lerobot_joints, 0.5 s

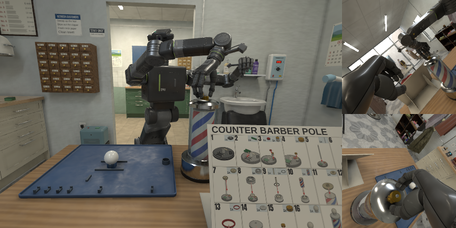R joints 112 -2 -106 46 -96 113 -62, 584 -87 335, 0 0 -100, 18 -98 0, 46, tips 15 17 124, 24 77 126, 6 77 126, -10 42 61, -22 40 54. L joints 47 83 -22 113 133 -39 -41, 443 269 426, 48 -51 -71, -39 60 -69, 16, tips 15 -31 124, 21 -62 125, 4 -62 126, -12 -62 122, -28 -65 109. Torso joints 315. Base. Camera 1103 -502 397, -87 45 -22, 45 89 2
{"right_j1.pos": 112.1, "right_j2.pos": -2.0, "right_j3.pos": -105.6, "right_j4.pos": 45.5, "right_j5.pos": -96.1, "right_j6.pos": 112.8, "right_j7.pos": -62.3, "right_grip.pos": 48, "right_thumb_x.pos": 14.9, "right_thumb_y.pos": 16.5, "right_thumb_z.pos": 124.3, "right_index_x.pos": 24.1, "right_index_y.pos": 77.1, "right_index_z.pos": 125.6, "right_middle_x.pos": 5.8, "right_middle_y.pos": 77.2, "right_middle_z.pos": 125.6, "right_ring_x.pos": -9.9, "right_ring_y.pos": 42.0, "right_ring_z.pos": 60.7, "right_little_x.pos": -22.0, "right_little_y.pos": 40.0, "right_little_z.pos": 54.4, "left_j1.pos": 46.5, "left_j2.pos": 83.4, "left_j3.pos": -22.4, "left_j4.pos": 112.7, "left_j5.pos": 133.5, "left_j6.pos": -39.3, "left_j7.pos": -40.9, "left_grip.pos": 16, "left_thumb_x.pos": 15.2, "left_thumb_y.pos": -31.4, "left_thumb_z.pos": 124.4, "left_index_x.pos": 20.9, "left_index_y.pos": -62.0, "left_index_z.pos": 125.4, "left_middle_x.pos": 4.1, "left_middle_y.pos": -62.3, "left_middle_z.pos": 125.7, "left_ring_x.pos": -12.4, "left_ring_y.pos": -62.3, "left_ring_z.pos": 121.7, "left_little_x.pos": -27.7, "left_little_y.pos": -65.1, "left_little_z.pos": 109.4, "t1.pos": 314.9, "forward.pos": 0.0, "left.pos": 0.0, "turn_left.pos": 0.0}

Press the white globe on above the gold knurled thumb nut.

{"right_j1.pos": 115.8, "right_j2.pos": 2.5, "right_j3.pos": -106.2, "right_j4.pos": 51.7, "right_j5.pos": -93.7, "right_j6.pos": 114.0, "right_j7.pos": -61.6, "right_grip.pos": 75, "right_thumb_x.pos": 14.8, "right_thumb_y.pos": 1.6, "right_thumb_z.pos": 124.3, "right_index_x.pos": 23.6, "right_index_y.pos": 92.2, "right_index_z.pos": 125.6, "right_middle_x.pos": 5.8, "right_middle_y.pos": 91.3, "right_middle_z.pos": 125.6, "right_ring_x.pos": -9.8, "right_ring_y.pos": 39.9, "right_ring_z.pos": 66.4, "right_little_x.pos": -21.6, "right_little_y.pos": 38.7, "right_little_z.pos": 59.4, "left_j1.pos": 46.7, "left_j2.pos": 83.4, "left_j3.pos": -22.4, "left_j4.pos": 112.8, "left_j5.pos": 133.3, "left_j6.pos": -39.2, "left_j7.pos": -40.7, "left_grip.pos": 16, "left_thumb_x.pos": 15.3, "left_thumb_y.pos": -31.4, "left_thumb_z.pos": 124.4, "left_index_x.pos": 20.9, "left_index_y.pos": -62.5, "left_index_z.pos": 125.6, "left_middle_x.pos": 4.1, "left_middle_y.pos": -62.5, "left_middle_z.pos": 125.8, "left_ring_x.pos": -12.4, "left_ring_y.pos": -62.2, "left_ring_z.pos": 121.8, "left_little_x.pos": -27.7, "left_little_y.pos": -65.4, "left_little_z.pos": 109.5, "t1.pos": 314.7, "forward.pos": 0.1, "left.pos": 0.0, "turn_left.pos": 0.0}
